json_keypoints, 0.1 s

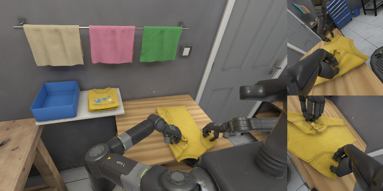R 376 -202 16, 0 0 -100, 90 43 0, 22, tips 15 29 124, 21 66 125, 5 66 125, -12 61 121, -27 63 109. L 388 25 18, 0 -12 -99, -3 99 -12, 7, tips 15 -38 123, 21 -60 125, 4 -60 125, -13 -55 122, -27 -58 110. Base. Camera -87 374 731, 78 -24 -58, -25 -97 6
{"right": {"points": [375.3, -201.7, 136.1, 356.4, -210.9, 16.1, 394.7, -192.8, 16.1], "thumb": [15.2, 28.8, 124.0], "index": [20.8, 66.4, 125.1], "middle": [4.5, 65.8, 125.2], "ring": [-12.1, 61.0, 121.4], "little": [-27.2, 62.6, 109.0]}, "left": {"points": [387.8, 39.8, 136.8, 387.6, 38.3, 16.0, 388.4, 11.4, 19.4], "thumb": [15.4, -37.9, 123.3], "index": [20.8, -60.1, 124.8], "middle": [4.2, -59.8, 125.0], "ring": [-12.5, -55.3, 121.9], "little": [-27.3, -57.5, 109.5]}, "base": [0.0, 0.0, 0.000]}

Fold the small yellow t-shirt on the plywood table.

{"right": {"points": [375.1, -202.1, 134.1, 355.5, -211.5, 14.1, 394.9, -193.0, 14.1], "thumb": [15.1, 28.0, 123.9], "index": [20.8, 66.2, 125.1], "middle": [4.5, 66.4, 125.3], "ring": [-12.2, 61.1, 121.4]}, "left": {"points": [389.0, 47.2, 134.5, 388.6, 47.6, 13.6, 389.5, 17.7, 17.3], "thumb": [15.1, -34.2, 124.3], "index": [20.9, -60.0, 124.5], "middle": [4.2, -59.5, 124.9], "ring": [-12.6, -55.2, 121.9]}}
